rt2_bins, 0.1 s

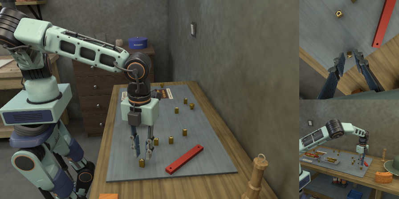R 460 -378 64, 0 0 -100, 90 -43 0, 28. Base. Camera 460 -929 517, 5 90 -44, 100 -7 -3

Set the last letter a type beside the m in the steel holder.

0 128 128 124 128 128 128 203 128 128 128
